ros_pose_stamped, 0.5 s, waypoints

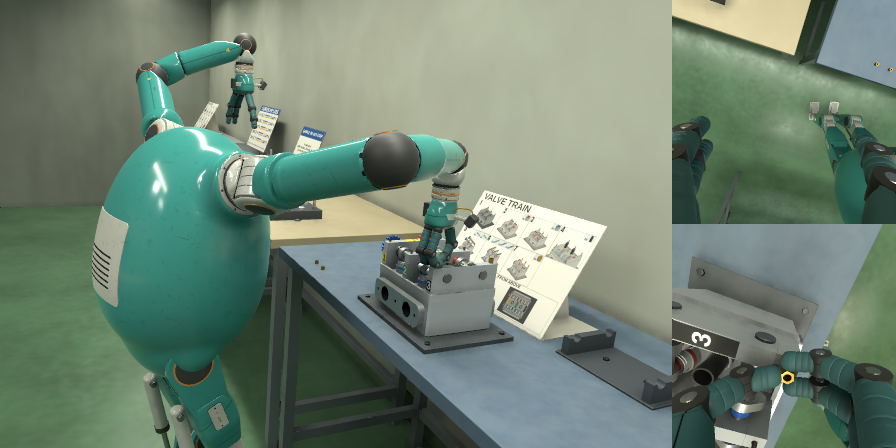R 346 -429 1033, 0 0 -100, -99 -16 0, 0, tips 0 -10 129, 12 6 131, -12 6 131. L 337 429 1255, 0 0 -100, 0 -100 0, 126, tips 0 75 145, 12 -74 147, -12 -74 147. Base. Camera -558 -1203 1400, 61 76 -24, 79 -61 7
right_pose: {position: {x: 0.3458, y: -0.4294, z: 1.0327}, orientation: {x: -0.762, y: 0.647, z: 0.000, w: 0.001}}
right_gripper: {position: 0.0000}
right_thumb: {thumb_x: 0.0000, thumb_y: -0.0099, thumb_z: 0.1289}
right_index: {index_x: 0.0115, index_y: 0.0058, index_z: 0.1306}
right_middle: {middle_x: -0.0115, middle_y: 0.0059, middle_z: 0.1305}
left_pose: {position: {x: 0.3372, y: 0.4295, z: 1.2554}, orientation: {x: 1.000, y: 0.000, z: 0.001, w: 0.001}}
left_gripper: {position: 0.1261}
left_thumb: {thumb_x: 0.0000, thumb_y: 0.0751, thumb_z: 0.1455}
left_index: {index_x: 0.0115, index_y: -0.0740, index_z: 0.1465}
left_middle: {middle_x: -0.0115, middle_y: -0.0740, middle_z: 0.1465}
base: {forward: 0.0000, left: 0.0000, turn_left: 0.000}

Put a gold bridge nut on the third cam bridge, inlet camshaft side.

right_pose: {position: {x: 0.3454, y: -0.4318, z: 1.0327}, orientation: {x: -0.501, y: 0.866, z: 0.000, w: 0.002}}
right_thumb: {thumb_x: 0.0000, thumb_y: -0.0054, thumb_z: 0.1269}
right_index: {index_x: 0.0115, index_y: 0.0024, index_z: 0.1284}
right_middle: {middle_x: -0.0115, middle_y: 0.0024, middle_z: 0.1286}
left_pose: {position: {x: 0.3371, y: 0.4295, z: 1.2554}, orientation: {x: 1.000, y: 0.000, z: 0.001, w: 0.001}}
base: {forward: 0.0001, left: -0.0001, turn_left: 0.000}
